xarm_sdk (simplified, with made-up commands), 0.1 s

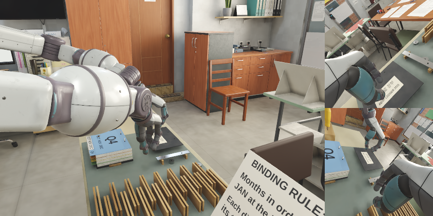R 711 145 936, -3 6 -100, 48 87 3, 14, tips 21 41 153, 33 75 154, 9 75 154. L 735 442 897, -1 -1 -100, -100 -8 1, 18, tips 21 -39 153, 30 -77 154, 6 -77 155. Base. Camera 751 -590 1351, 2 94 -34, 100 -2 -2
right.set_servo_cartesian([711.5, 145.2, 936.3, 178.0, -3.4, 151.1])
right.set_gripper_position(97)
right.move_thumb(21.1, 41.2, 152.7)
right.move_index(33.2, 75.4, 154.3)
right.move_middle(8.7, 75.0, 154.5)
left.set_servo_cartesian([735.0, 441.9, 896.5, 179.4, -0.3, -85.7])
left.set_gripper_position(126)
left.move_thumb(21.0, -39.1, 153.4)
left.move_index(29.7, -77.1, 154.1)
left.move_middle(6.0, -76.9, 154.8)
base.move(0.0, 0.0, 0.0)

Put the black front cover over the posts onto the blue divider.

right.set_servo_cartesian([711.5, 145.2, 936.5, 178.0, -3.4, 151.1])
right.move_index(33.2, 75.6, 154.4)
right.move_middle(8.7, 75.3, 154.4)
left.set_servo_cartesian([743.0, 442.2, 885.5, 179.8, 0.0, -79.2])
left.move_thumb(21.4, -38.5, 152.9)
left.move_index(29.6, -77.3, 154.1)
left.move_middle(6.0, -77.6, 154.3)
base.move(-0.1, 0.0, 0.0)
